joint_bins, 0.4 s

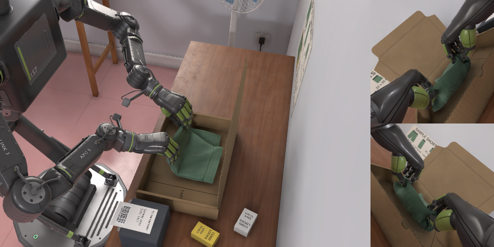R joints 56 37 -93 112 -12 -58 81, 502 -46 70, 48 10 -87, 80 37 48, 0, tips 19 48 122, 31 58 126, 4 56 125, -13 50 121, -27 52 109. L joints 34 41 -65 114 -10 -50 59, 506 89 70, 48 -8 -87, -80 37 -48, 0, tips 20 -46 122, 16 -61 126, 4 -56 124, -13 -51 122, -28 -54 109. Torso joints 408. Base. Camera 739 -769 1041, -17 66 -73, 97 25 0

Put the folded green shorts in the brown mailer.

132 129 128 129 144 131 124 0 128 128 128 128 128 128 128 128 128 128 128 128 128 128 128 136 130 122 129 144 123 127 0 128 128 128 128 128 128 128 128 128 128 128 128 128 128 128 128 128 128 128
